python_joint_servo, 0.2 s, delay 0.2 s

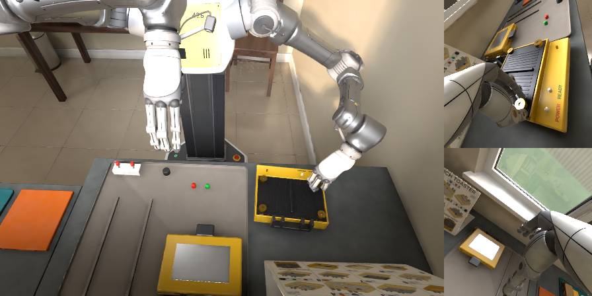R joints 106 40 -67 98 -104 94 -100, 561 38 443, 0 0 -100, 100 0 0, 104, tips 9 -10 133, 25 112 135, 7 113 135, -11 113 131. L joints -9 60 4 117 83 -68 -38, 454 454 65, 1 1 -100, -59 81 0, 18, tips 16 -33 134, 26 -67 135, 7 -66 135, -10 -45 64. Torso joints 723. Base. Camera 949 151 836, -64 -3 -77, -4 100 0
right.servo_j([1.856, 0.691, -1.162, 1.705, -1.814, 1.634, -1.750])
right.gripper.move(0.104)
right.move_thumb(0.009, -0.010, 0.133)
right.move_index(0.025, 0.112, 0.135)
right.move_middle(0.007, 0.113, 0.135)
right.move_ring(-0.011, 0.113, 0.131)
left.servo_j([-0.148, 1.051, 0.067, 2.042, 1.440, -1.187, -0.660])
left.gripper.move(0.018)
left.move_thumb(0.016, -0.033, 0.134)
left.move_index(0.026, -0.067, 0.135)
left.move_middle(0.007, -0.066, 0.135)
left.move_ring(-0.010, -0.045, 0.064)
torso.move(0.723)
base.move(0.000, 0.000, 0.000)

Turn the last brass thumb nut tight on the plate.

right.servo_j([1.856, 0.692, -1.162, 1.708, -1.814, 1.635, -1.748])
left.servo_j([0.171, 1.104, -0.145, 1.778, 1.779, -1.632, -1.452])
left.gripper.move(0.003)
left.move_thumb(0.017, -0.038, 0.133)
left.move_middle(0.007, -0.063, 0.134)
